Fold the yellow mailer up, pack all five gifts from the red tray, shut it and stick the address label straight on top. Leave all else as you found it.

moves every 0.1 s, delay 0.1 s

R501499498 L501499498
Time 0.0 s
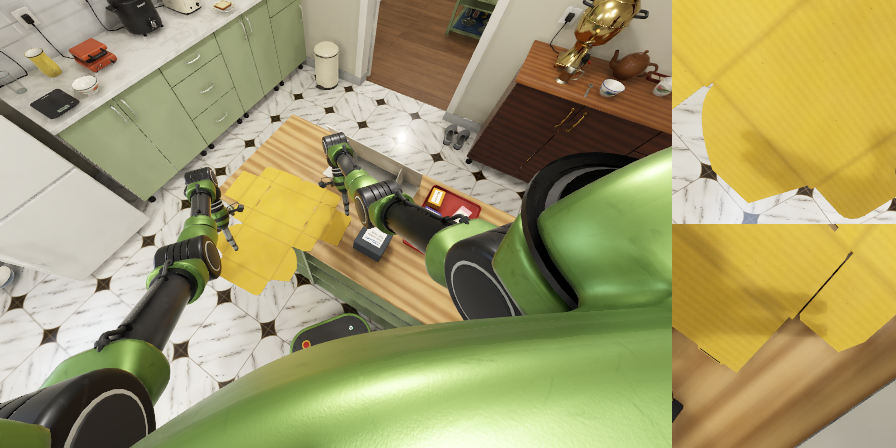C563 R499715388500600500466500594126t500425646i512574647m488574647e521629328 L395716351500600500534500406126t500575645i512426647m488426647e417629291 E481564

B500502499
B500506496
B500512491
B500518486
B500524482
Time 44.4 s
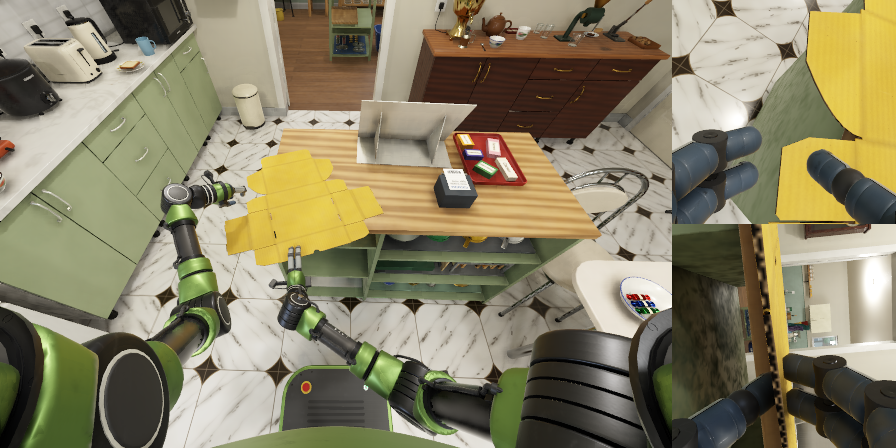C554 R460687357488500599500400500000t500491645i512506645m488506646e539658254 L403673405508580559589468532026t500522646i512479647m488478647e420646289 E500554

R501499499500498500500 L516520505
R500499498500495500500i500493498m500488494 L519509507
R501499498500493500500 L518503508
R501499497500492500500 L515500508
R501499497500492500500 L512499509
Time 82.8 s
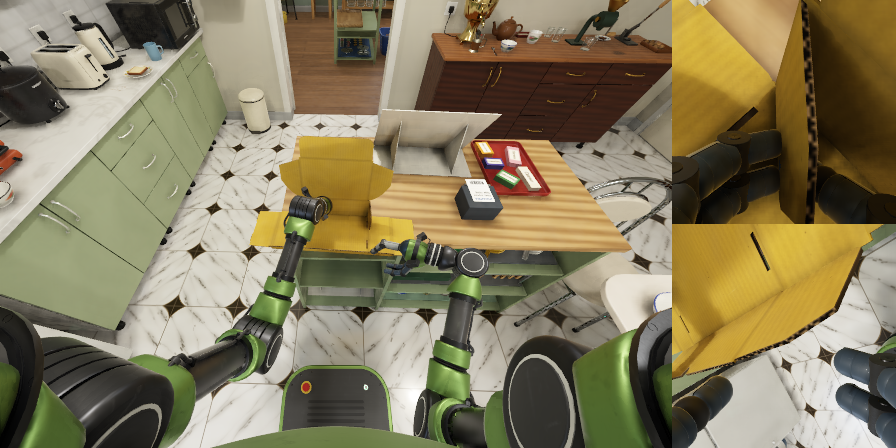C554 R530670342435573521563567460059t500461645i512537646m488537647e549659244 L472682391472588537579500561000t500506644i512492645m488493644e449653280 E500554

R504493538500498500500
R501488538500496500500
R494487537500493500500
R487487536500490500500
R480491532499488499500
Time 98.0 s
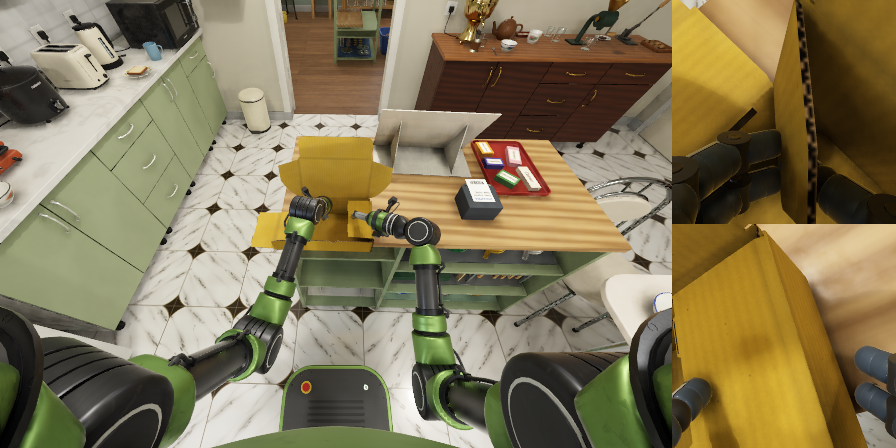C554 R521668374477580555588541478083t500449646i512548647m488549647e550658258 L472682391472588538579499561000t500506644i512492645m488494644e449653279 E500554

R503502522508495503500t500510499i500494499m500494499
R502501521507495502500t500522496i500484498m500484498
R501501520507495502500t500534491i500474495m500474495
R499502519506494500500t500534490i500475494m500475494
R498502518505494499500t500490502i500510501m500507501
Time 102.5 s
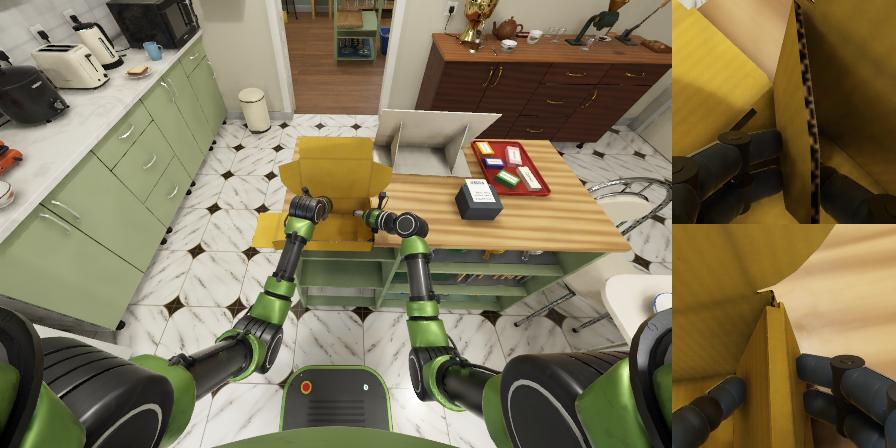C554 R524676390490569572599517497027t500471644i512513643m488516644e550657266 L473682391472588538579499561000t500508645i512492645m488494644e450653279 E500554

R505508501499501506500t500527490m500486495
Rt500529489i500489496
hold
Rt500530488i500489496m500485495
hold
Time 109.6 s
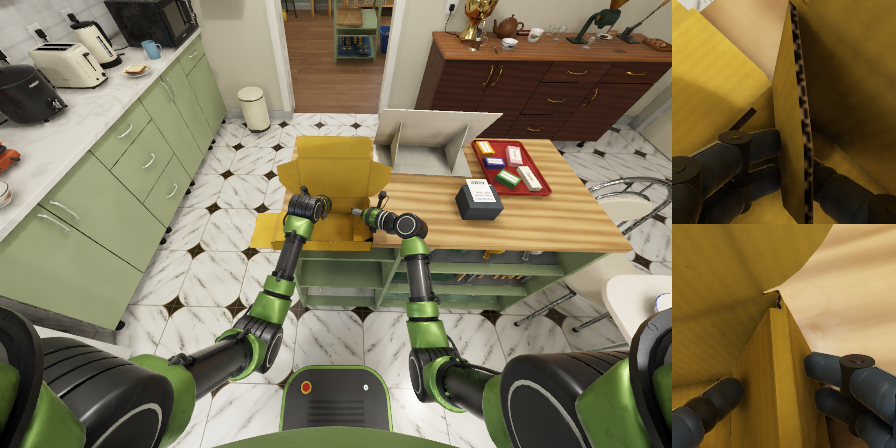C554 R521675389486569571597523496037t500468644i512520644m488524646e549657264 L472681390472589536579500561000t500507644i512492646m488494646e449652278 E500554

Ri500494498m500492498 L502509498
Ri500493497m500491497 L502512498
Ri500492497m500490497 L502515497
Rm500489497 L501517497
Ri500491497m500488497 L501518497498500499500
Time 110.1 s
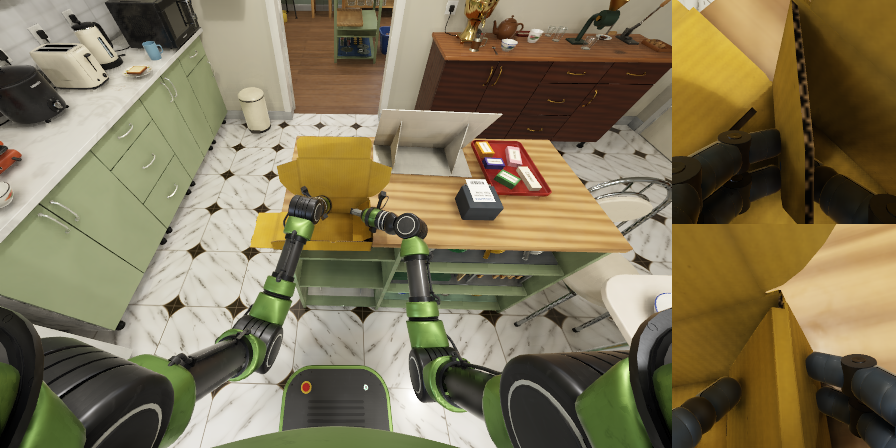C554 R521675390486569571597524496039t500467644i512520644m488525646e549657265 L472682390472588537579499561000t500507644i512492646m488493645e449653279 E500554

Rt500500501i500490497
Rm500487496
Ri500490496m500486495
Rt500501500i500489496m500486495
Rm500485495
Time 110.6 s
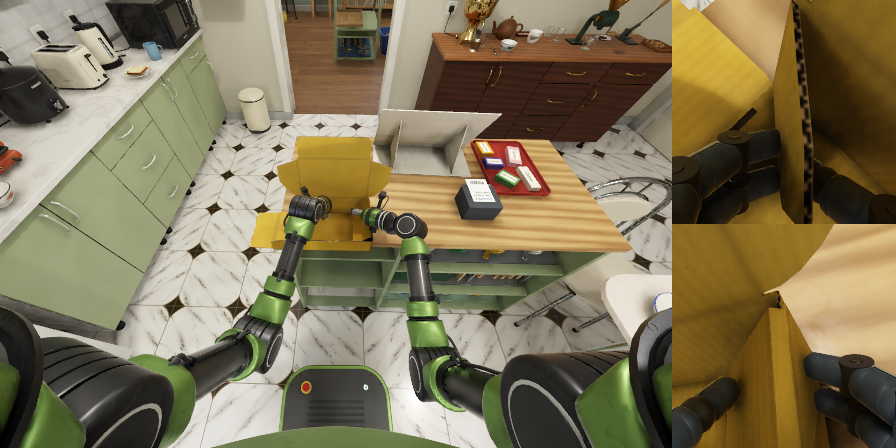C554 R521675390486569571597524496038t500466645i512519644m488523645e549657265 L472682391471588538579499562000t500506644i512492645m488493644e449653279 E500554

R496499500t500502500i500489496m500485495
Ri500489496m500484495
Rt500502499i500488495 L502516497t500479487i500519491m500517492
R497499500m500484494 L501513498t500492497i500507498m500506498
R499499500t500502499m500483494 L501509499t500501500i500499500m500499500
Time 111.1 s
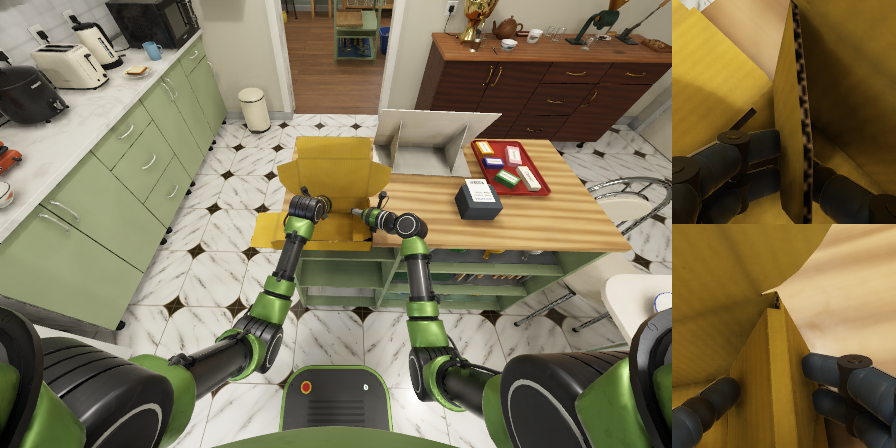C554 R521675390486569571597524496036t500466644i512518644m488522645e549657265 L472682391471588537579500562000t500506644i512491645m488493644e449653279 E500554

R500499499 L501506499t500502500i500499500m500498500
R501499499t500503500i500489496 L500503499t500503500i500498500m500497500
L500500499i500498500
Ri500492497 L500498498t500502500
Ri500495497m500489496 L500495498m500498502
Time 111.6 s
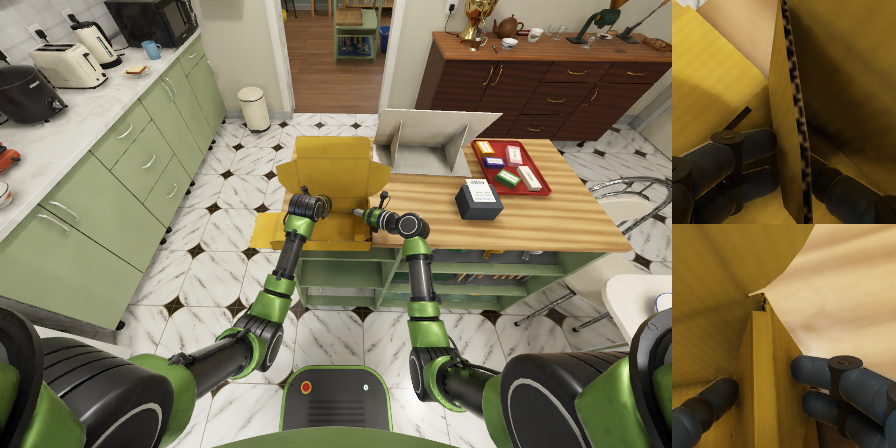C554 R522675389486569571597524496030t500466644i512511642m488515643e549657264 L472682390472589536579500561004t500510644i512487646m488490643e449652279 E500554

Rt500504499i500497498m500492497 L500493499
Ri500499500m500495498 L500490499i500501499
Rt500505499i500501501m500497499 L500489499m500501500
Ri500503501m500498499 Li500501500
Rt500505499i500504501m500499500
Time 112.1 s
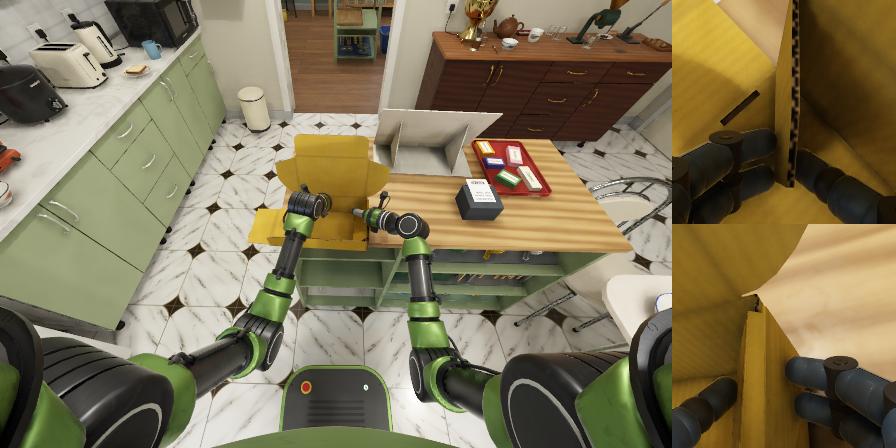C554 R522675389486569571597524496028t500466644i512510641m488512642e550657264 L472679390472589536579500561006t500511644i512488645m488488645e450652279 E500554

Rt500505499i500504501m500501500
Rt500505499i500504502
Rm500501500
Ri500502501
Rm500500501
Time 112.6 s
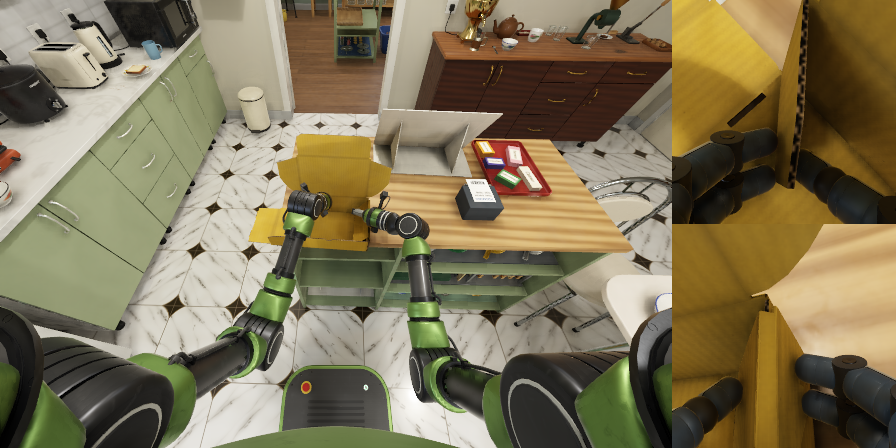C554 R522675389486569571597524496031t500468643i512515643m488517643e550657264 L472678390472589536579500561005t500511644i512488646m488489645e450652279 E500554

Ri500501500
Rm500500501
Rt500502500m500499500
R500499498 L499499499
R500498497t500501500m500499499 L499498498
hold
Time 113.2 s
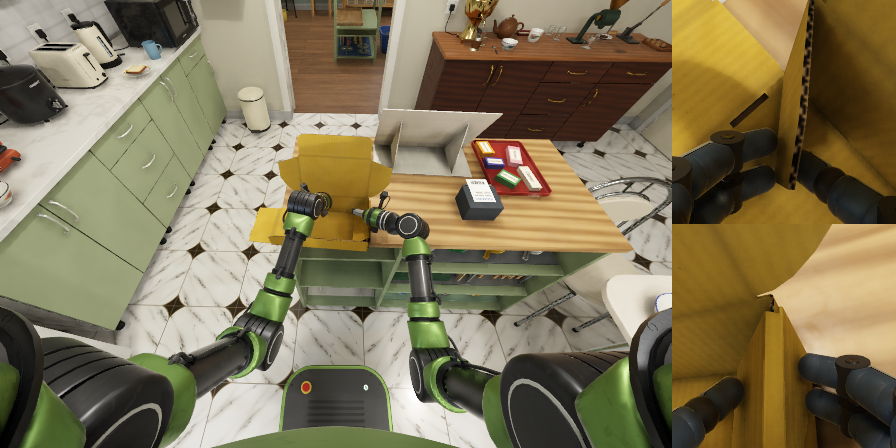C554 R522675389486569571597524496032t500469644i512516643m488519645e550657264 L472678390472589536579500561005t500511644i512488646m488489645e450652279 E500554

Rt500501500m500499499
R500499498
Rt500501500i500499500
Rt500501500
Rt500499500
Rt500499500 Lt500498501i500503500m500502501
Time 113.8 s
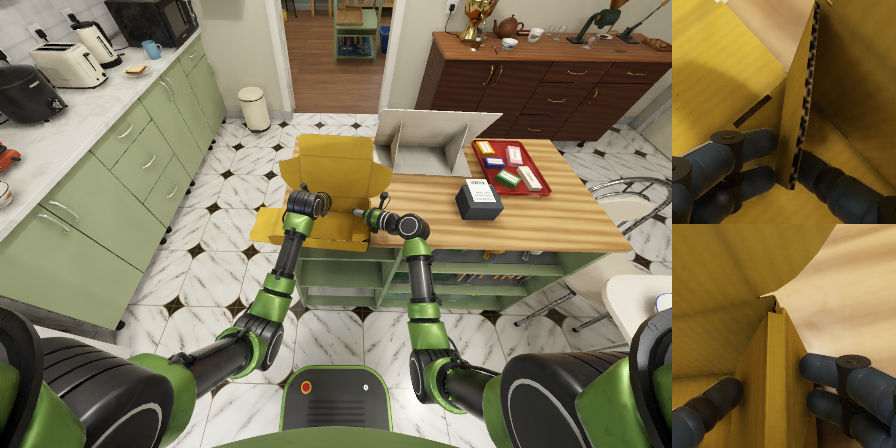C554 R522675389486569571597524496033t500468644i512517643m488519644e550657263 L472678390472589536579500561005t500511644i512488646m488489645e450652279 E500554

Ri500498500
Rt500501500 Lt500498501i500503501
Ri500498499 Lt500496501i500504501m500504501
Lt500496500m500499500
Lt500501500i500505500
Lt500488493i500510495m500510495
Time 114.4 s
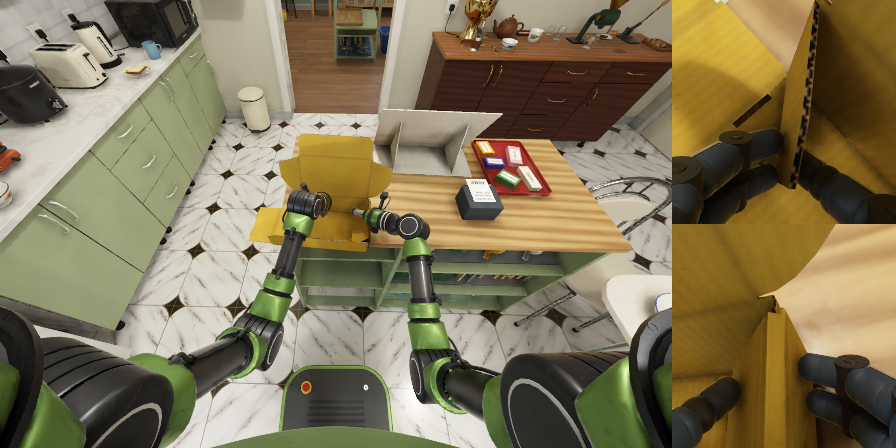C554 R522675389486569571597524496034t500467644i512516643m488519644e550657263 L472678390472589536579500561001t500508646i512491647m488489647e450652279 E500554

Lt500477486i500519490m500521490
Lt500469479i500524485m500525487
Lt500471480
hold
Lt500472481
hold
hold
Rm500499500
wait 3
Rt500502499i500498499 L500500499
L500502499
L500504499
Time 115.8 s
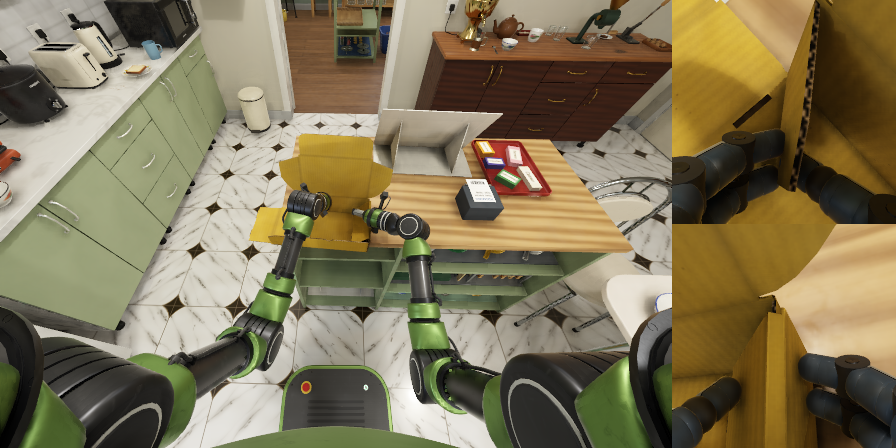C554 R522675389486569571597524496034t500467644i512516643m488519644e550657263 L472678390472589536579500561000t500506644i512494646m488492646e450652279 E500554

L500506499
Rt500502500 L500507499
L500508499
L499508500
L499507500t500473483
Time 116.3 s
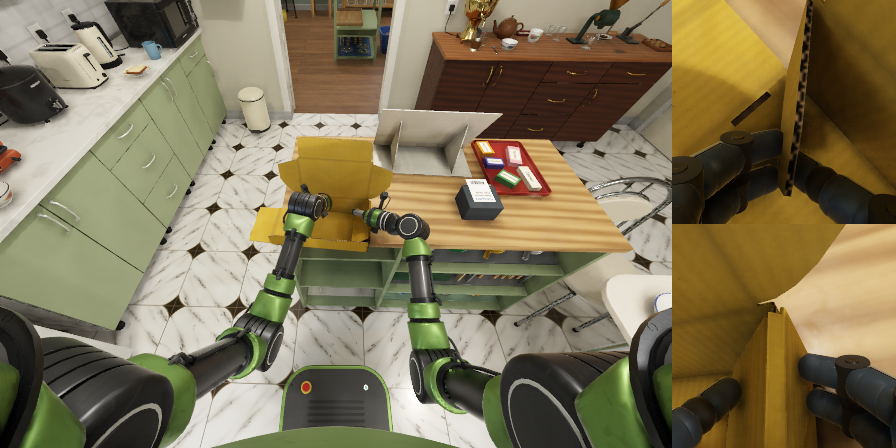C554 R522675389486569571597524496034t500467643i512516643m488519644e549657264 L472679390472589536579500561000t500506644i512493646m488492645e450652279 E500554

L499506500
hold
hold
Ri500498500
Rt500501501
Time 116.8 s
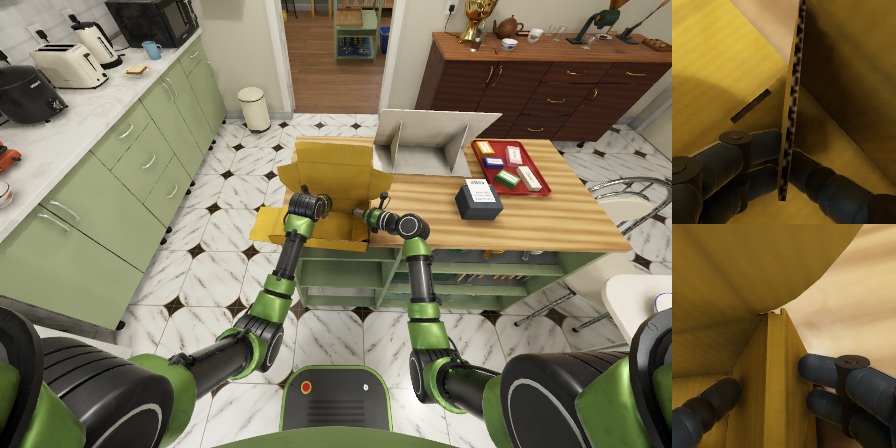C554 R522675389486569571597524496033t500467644i512516643m488519644e549657264 L472680390472589536579500562000t500506643i512493645m488492645e450652279 E500554

hold
hold
R493504500499504488500t500511499i500497501m500496500
R488507500498507479500t500523493i500489497m500486496 L498503500
R489507500499507479500t500532488i500481493m500479492
R494506499499505487500t500525490i500478491m500478491
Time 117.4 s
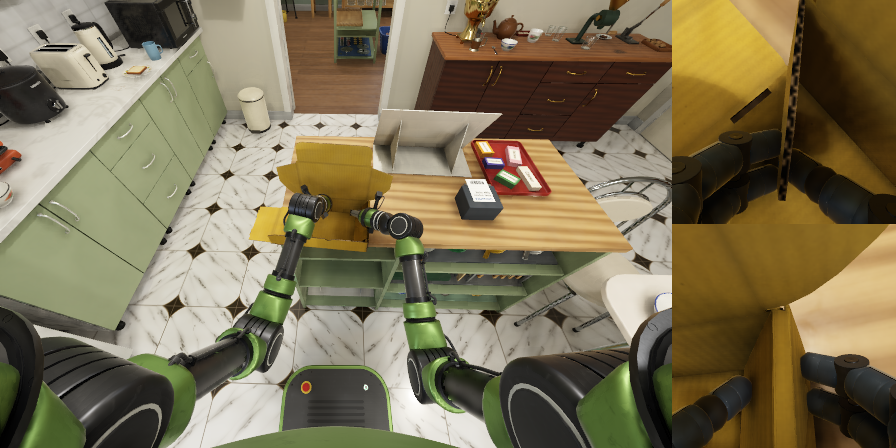C554 R521675389498570571599511492024t500477643i512517644m488518645e548657264 L472680390472589537579500562000t500506643i512492645m488492645e449652279 E500554

R499505498499502495500t500522491i500473489m500474490
R501505498499501501500
R502506498500500504500t500520492
R503506498500500507500
R504506498500499508500
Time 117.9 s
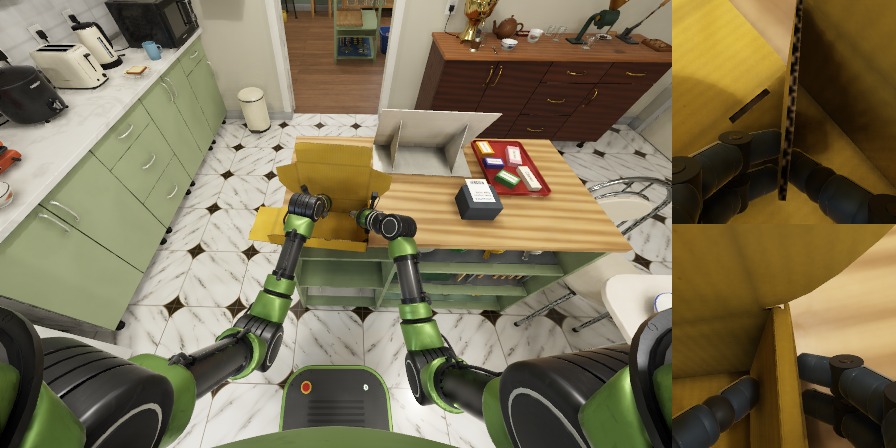C554 R521676389505570571599506488018t500479642i512514644m488515645e547657264 L472680390472589537579500562000t500506643i512492645m488492645e449652279 E500554

R504506498500499509500
R505506498500500510500t500523490i500478489m500479490 L500503499
R505506498500500510500 Lt500474484i500525487m500524487
R504506498500500509500t500525489i500481490m500481491
R504506498500501508500
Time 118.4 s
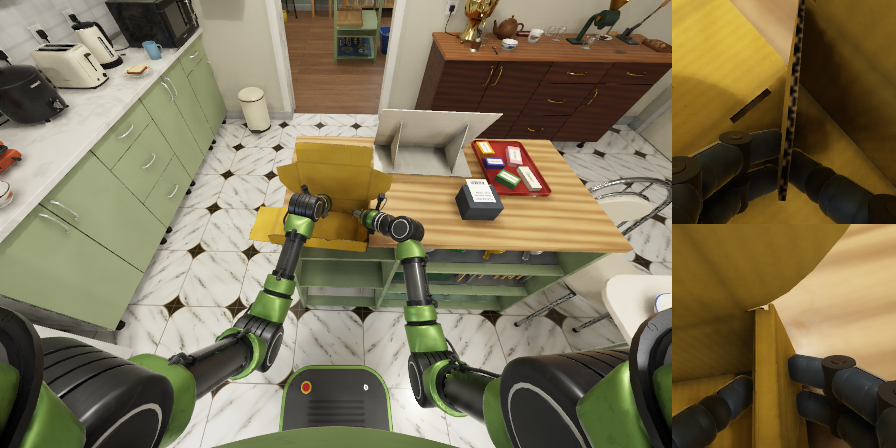C554 R523676389496569572598517489017t500477643i512509643m488512644e549657263 L472680390472589537579500562000t500506643i512492645m488492645e450652279 E500554

Ri500483492m500482493
R503505498
hold
hold
hold
R497505499497500495500t500514496i500492497m500491497
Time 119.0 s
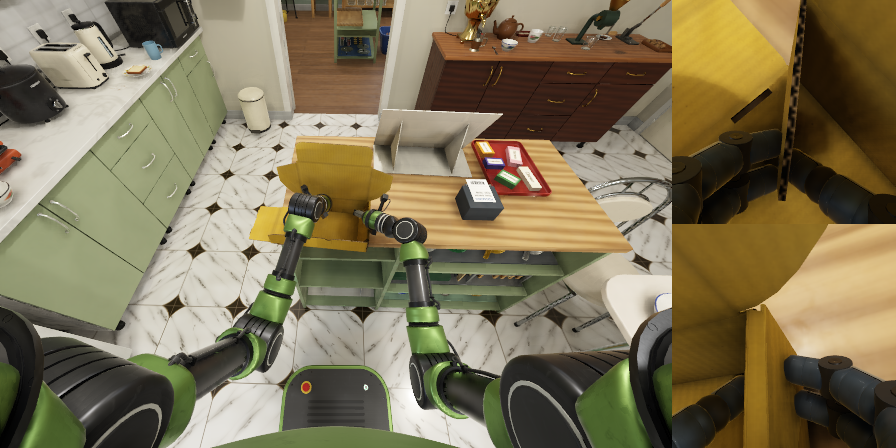C554 R524676389491568572597523489017t500476643i512508643m488511644e550657262 L472680390472589537579500561000t500506643i512493645m488492646e450652279 E500554

R492506500494500490500t500501500i500500501m500499500
R490509501491499486500t500499500i500501500m500501500
R489513501489499484500t500497500i500502500m500502500
R491515501489500485500t500497500i500501499m500502500 L500503499
R493512500491500486500m500500499
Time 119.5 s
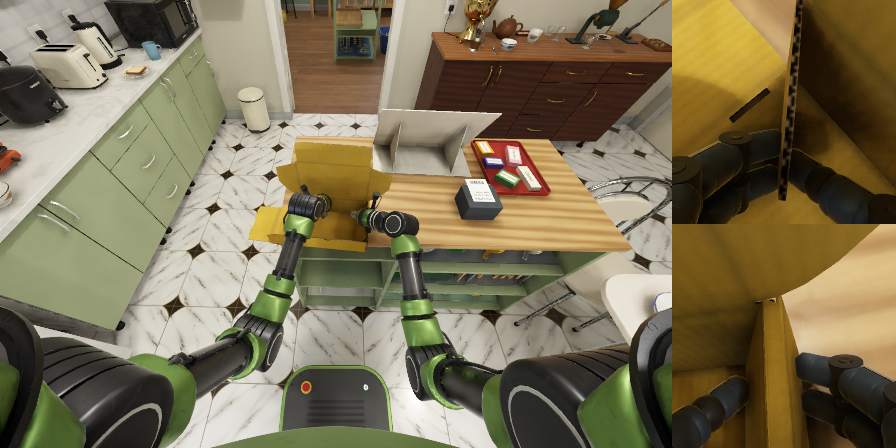C554 R521678389502575566599507489027t500472644i512515645m488517645e548657266 L472680390472589537579500562000t500506644i512492645m488492645e449652279 E500554

R495509500493500491500i500496498
R497507499496500495500i500493497
Ri500492497m500496499
Ri500490496m500495498
Ri500489496
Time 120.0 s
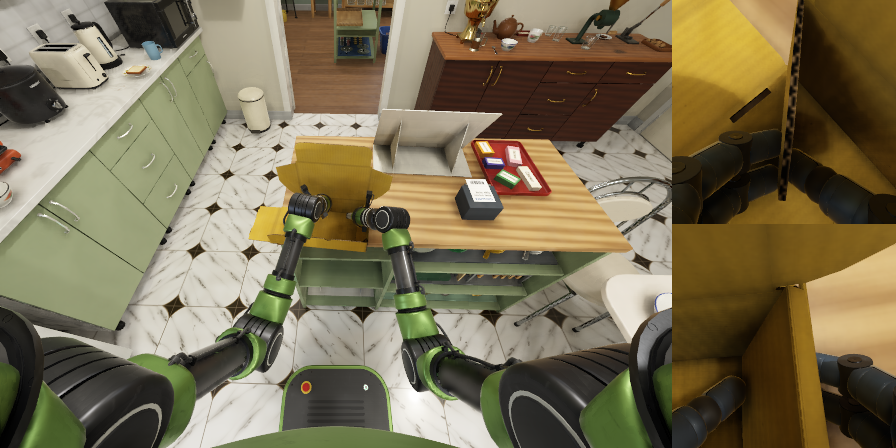C554 R521681389510578561599496488032t500470644i512518644m488519645e546656270 L472680390472589537579500562000t500506644i512492645m488492646e449652279 E500554

Ri500488496m500494498
Ri500488496
Ri500487495
Rt500503501i500496500m500499501
Rt500516496i500491498m500491498 Lm500525486
R498503499t500528490i500483494m500483494
Rt500529488i500477491m500478491
R499502499t500524490i500473489m500474489
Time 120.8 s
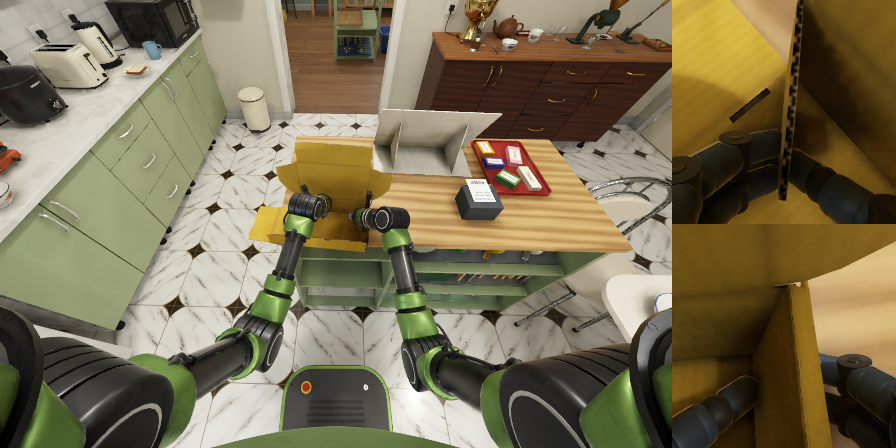C554 R521681389510579561599496488020t500481642i512517644m488517645e546656270 L472680390472589537579500562000t500506644i512492645m488492645e449652279 E500554

Rt500520492i500473489m500474489
R499501499
R499501499i500476490m500477490
R499501499t500521491i500477490m500478490
R499501499
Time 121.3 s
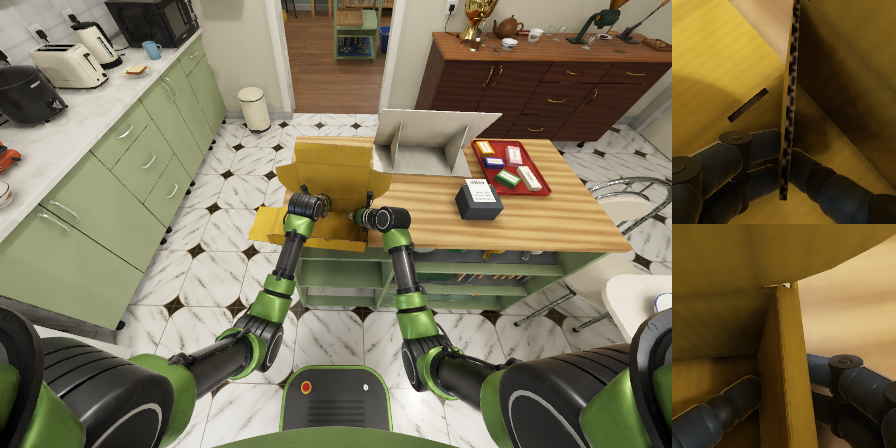C554 R521681389510579561599496488015t500481642i512513644m488513644e546656270 L472680390472589537579500562000t500506644i512492645m488493645e449652279 E500554

R500501499
R501501499500500503500
R503500498500500506500
R504500498501500508500
R504499498501500509500
R504500499501500505500
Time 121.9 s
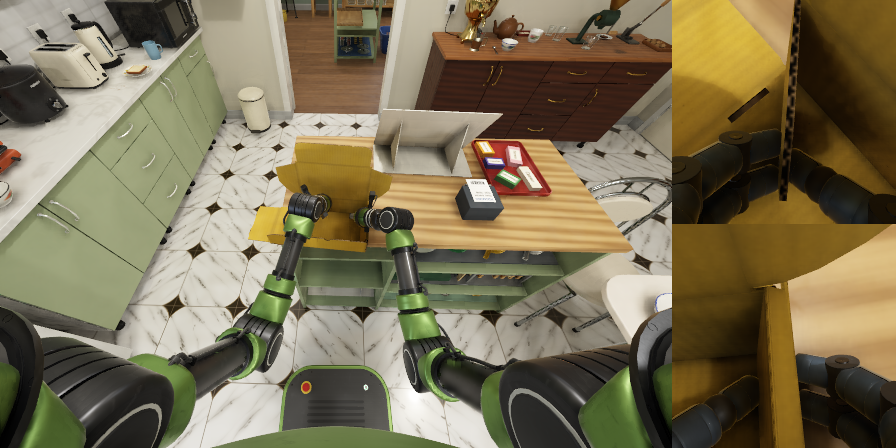C554 R522681389507579561599501488015t500480643i512511644m488512644e547656269 L472680390472589536579500562000t500506644i512492645m488493645e450652279 E500554

R503500499500500500500t500524489i500482491m500482491
R502501500499500497500
R501501500499500495500 Lt500475485m500525485
hold
hold
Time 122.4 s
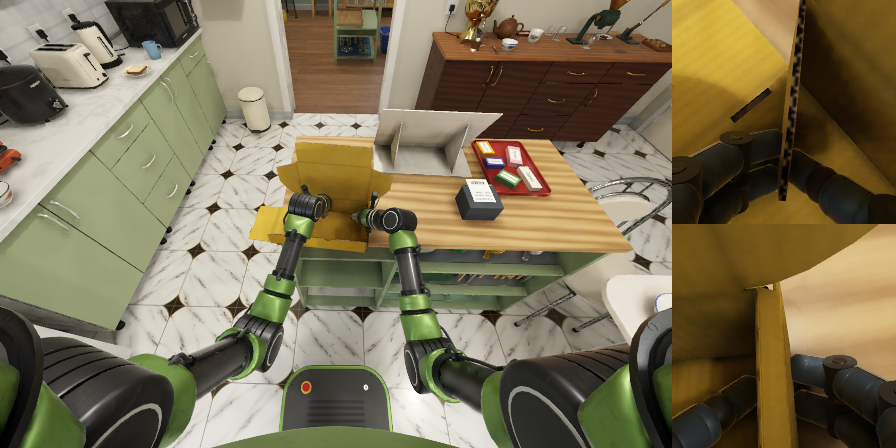C554 R523681389505579561599502489014t500479643i512510643m488510644e548656269 L472680390472589537579500561000t500506644i512493645m488492646e450652279 E500554

hold
hold
R502501499500500503500
R502500499501500507500
R502500499501500510500
R502500499501501512500
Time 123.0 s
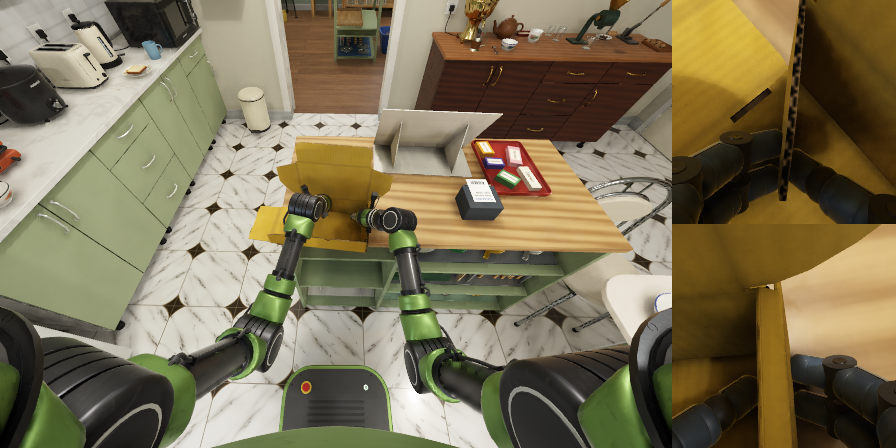C554 R523681389504579561599503489014t500479643i512510643m488510643e548656268 L472680390472589537579500561000t500506644i512493645m488492645e450652279 E500554

R502499499501501512500
R502499499501501511500
R502499499501501510500
R501499500501500508500i500485493
hold
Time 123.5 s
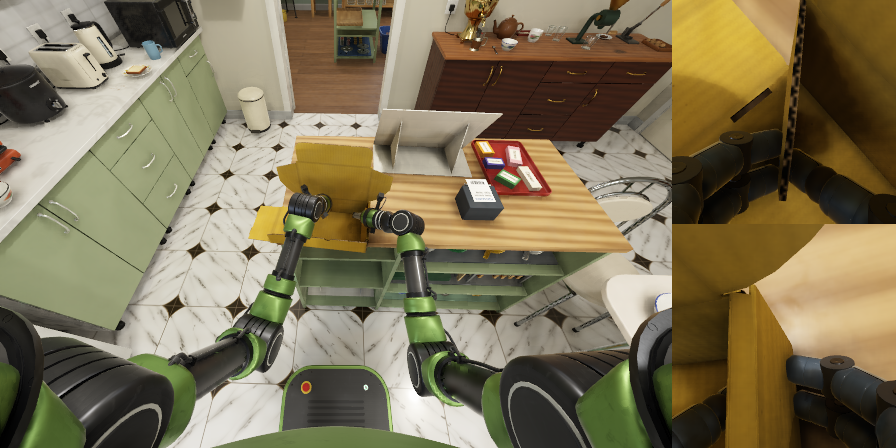C554 R523681388494578562598516489014t500479643i512508643m488510643e549656267 L472680390472589537579500561000t500506644i512493645m488492645e450652279 E500554

hold
R500499500501501502500
hold
hold
hold
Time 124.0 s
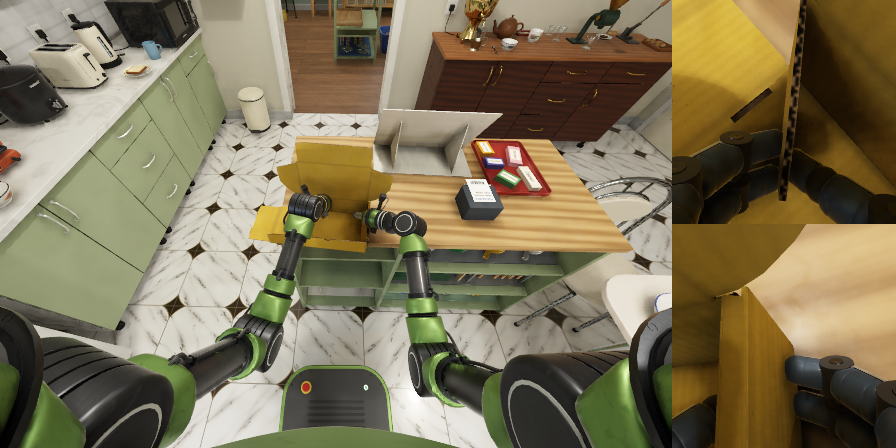C554 R523681388490577563597521489014t500479643i512508642m488511643e549657266 L472680390472589537579500561000t500506644i512493645m488492646e450652279 E500554

R498498499503501498500t500519492i500490496m500486495
R497497499506501494500t500507498i500496499m500495499
R495497499508501491500t500499500i500501500m500501500
R494496499509501490500
R494497498509501490500
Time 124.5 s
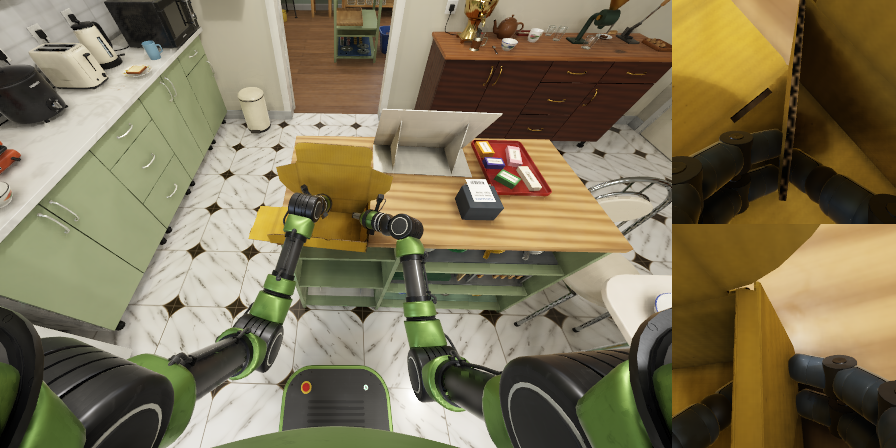C554 R523680389496574567598515489019t500477644i512511644m488513644e549657264 L472680390472589537579500561000t500506644i512493645m488492645e449652279 E500554

R494497499509501490500
R494497499509501489500i500496498m500497499
R494498499509501489500i500495498m500496499
R494499499507501491500t500502499
Ri500494498
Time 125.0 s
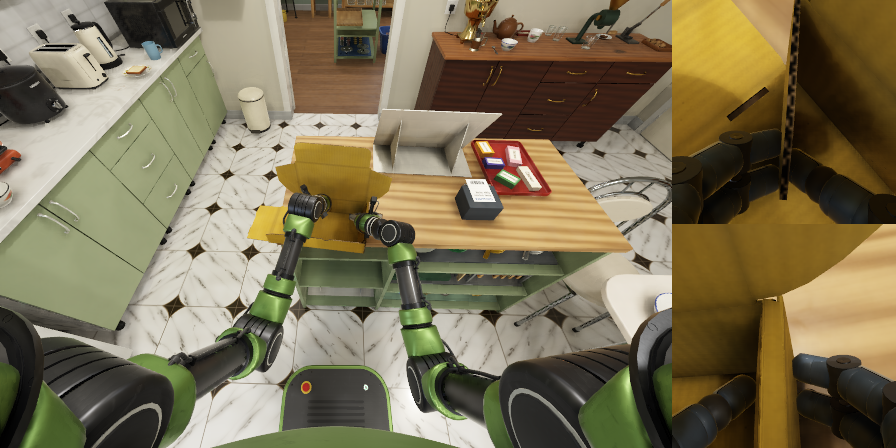C554 R521679389505566575599503490020t500476644i512512644m488513644e548658261 L472680390472589537579500562000t500506644i512492646m488493645e449652279 E500554

Rt500503499m500497499
R497503500502502498500i500493497
Rm500497499
Ri500492497
hold
R497505500i500492496m500497498
R496507500i500491496
Rt500503500
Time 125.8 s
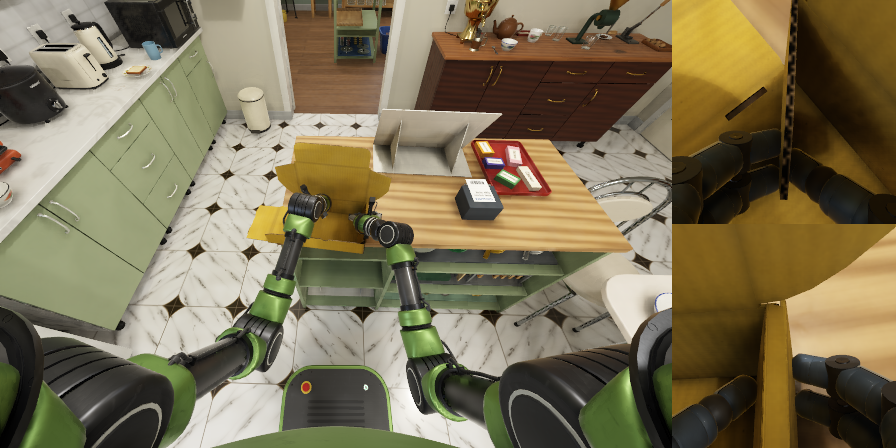C554 R521678389507564576600501491018t500477643i512512644m488512644e548658260 L472680391472589537579500562000t500506644i512492646m488493645e449652279 E500554

R496508500i500491496m500497499
Ri500490496
Lm500525484
R496508500t500502499i500489495m500496499
hold
R496509500
Ri500489495
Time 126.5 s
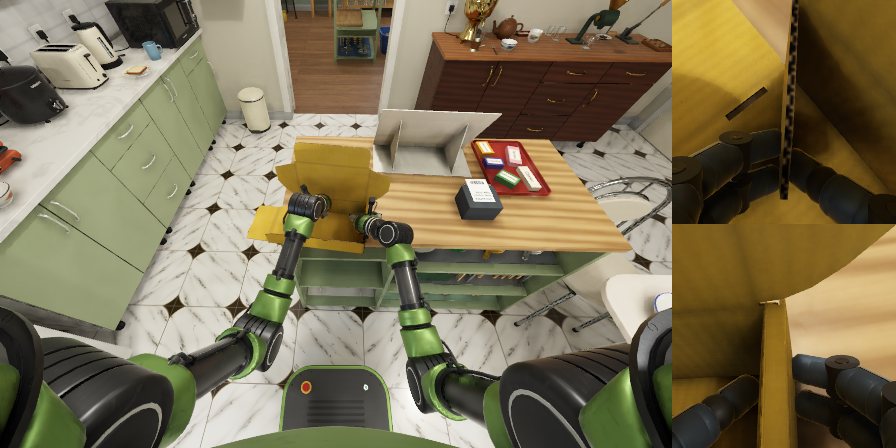C554 R521678389506565576600501490016t500478644i512511643m488512643e548658261 L472680391471589537579500562000t500506644i512492646m488493645e449652280 E500554

Ri500488495
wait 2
R497507498503504498500t500507499i500496500m500497501
R498506496503505498500t500519493i500489497m500489497
R499506496t500528486i500482492m500482492
R500505496t500524488
R500505497t500522489i500481491m500481491
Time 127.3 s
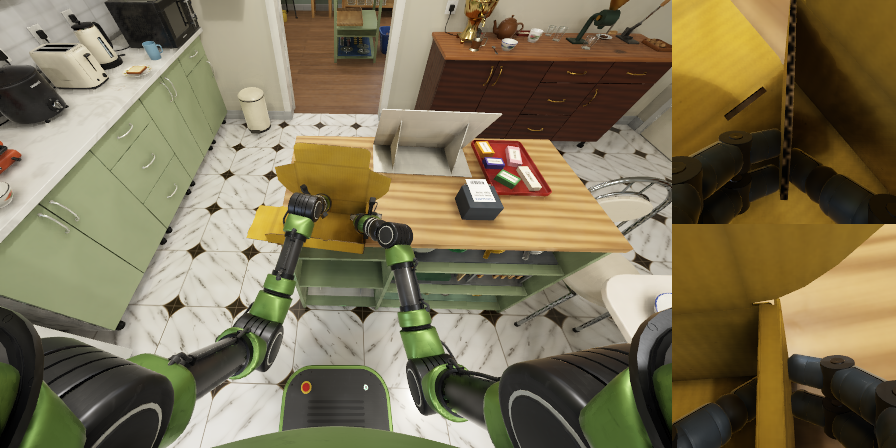C554 R522678388509565576599501488004t500488641i512509643m488509643e548658260 L472680391472589537579500562000t500506644i512492646m488493645e449652279 E500554

R501505497t500521490
hold
R501505498t500522488i500481491m500482491
R501505498
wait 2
R500506498t500518492i500486494m500486494
R498507498t500513495i500490496m500491496
R498508499t500509497i500493498m500493498
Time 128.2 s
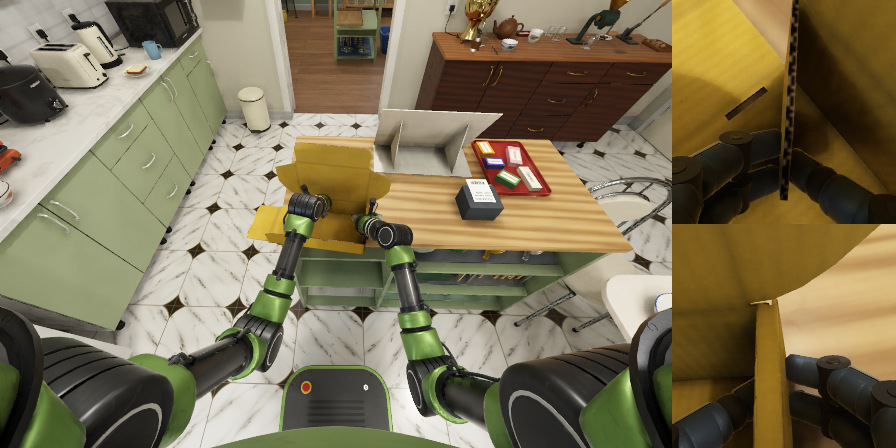C554 R522678388510565576599501487003t500487642i512507644m488507644e548658259 L472680390472589537579500562000t500506644i512492646m488493645e450652279 E500554

R498509499t500507498i500494498m500495498
Rt500506499i500495499m500496499
R498510499t500504499i500496499
Rt500503499m500497499
Ri500497499 Lt500475486i500525486
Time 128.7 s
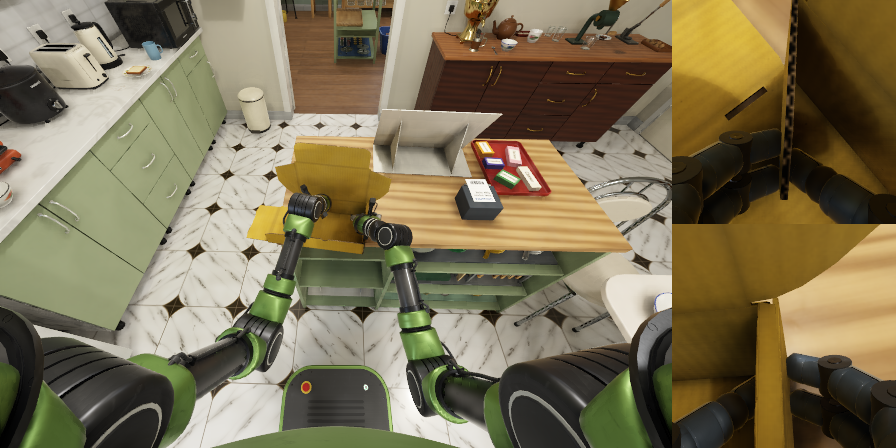C554 R522678388509565576599501487005t500486643i512509645m488509645e548658260 L472680391472589537579500562000t500506644i512492646m488493645e450652280 E500554

Rt500502499m500497499
Rt500502500
Ri500497499m500497499
Rt500501500
Rt500503499i500496499m500496499
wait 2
Rt500501500i500498500m500498500
Rt500499500i500500499m500500499
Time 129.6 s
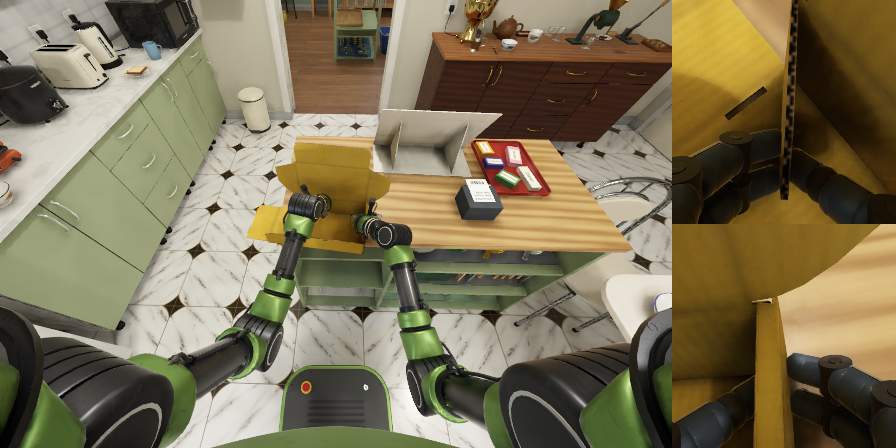C554 R522679388510565575599501487006t500486643i512509645m488509645e548658260 L472680391472589537579500562000t500506644i512493646m488493645e450652280 E500554

R498510499t500498500i500501500m500501500
Rt500497500i500503500m500503500
R498509499t500496500i500504500m500504500
Rt500493501i500511501m500510501
Rm500510501
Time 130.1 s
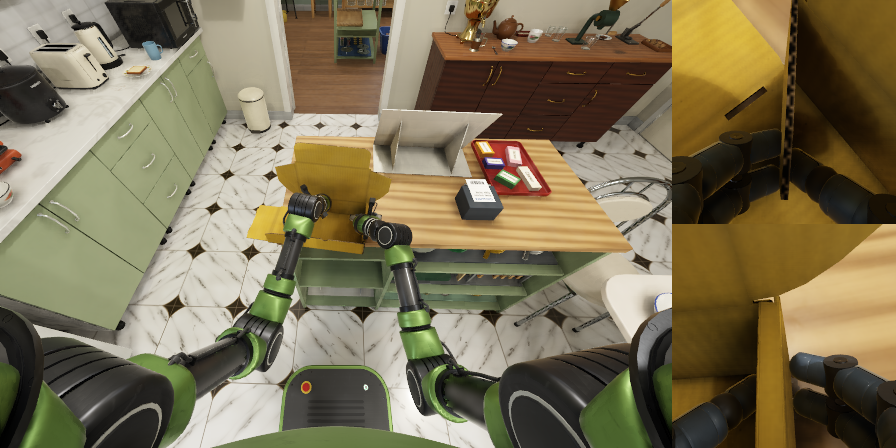C554 R522679388509565575599501487013t500482643i512512645m488513645e548658260 L472680391472589537579500562000t500506644i512493646m488493645e449652280 E500554

Rt500496502i500508501
Rt500498502i500504501m500505501
Rt500498501i500502500
R498509499
R498510499i500501500
hold
